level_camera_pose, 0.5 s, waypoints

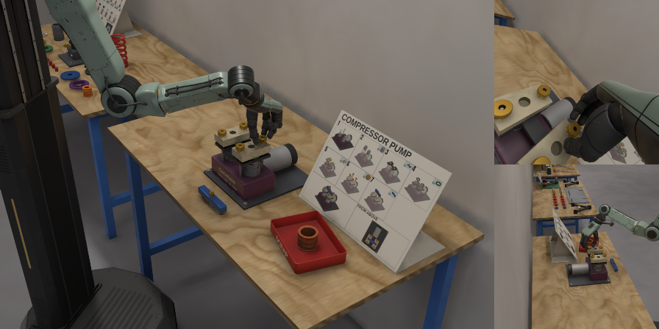R 39 911 1594, 0 100 0, 60 0 80, 34, tips 20 30 148, 31 83 150, 8 83 150, -13 48 79. Base. Camera 1103, 0 54 84, 100 1 0
R510728648500600500560500580034t500500500i500500500m500500500r500500500 B500500500

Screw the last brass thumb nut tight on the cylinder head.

R510728648500600500481500598031t500503500i500498500m500495499
